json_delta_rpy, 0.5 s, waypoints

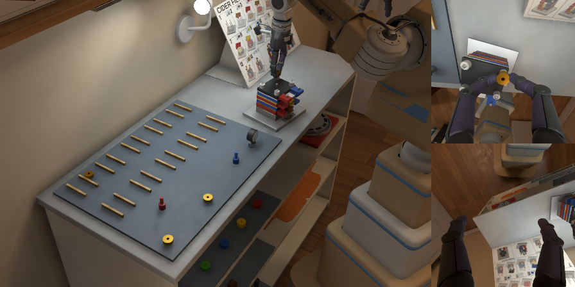R 387 -134 267, 0 0 -100, 0 100 0, 126, tips 0 -74 146, 0 74 147. L 463 173 133, 0 0 -100, 52 -85 0, 18, tips 0 17 146, 0 -17 146. Base. Camera -534 1042 871, 66 -42 -62, -54 -84 0

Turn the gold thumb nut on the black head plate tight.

{"right": {"position": {"x": -0.1, "y": -0.1, "z": -0.1}, "rotation": {"roll": 0.0, "pitch": -0.1, "yaw": 0.0}}, "left": {"position": {"x": -0.5, "y": -0.1, "z": 0.5}, "rotation": {"roll": 0.3, "pitch": 0.0, "yaw": -60.0}, "grip": 0.03, "thumb": {"thumb_x": 0.0, "thumb_y": -10.9, "thumb_z": -5.2}, "index": {"index_x": 0.0, "index_y": 15.6, "index_z": -7.0}}}
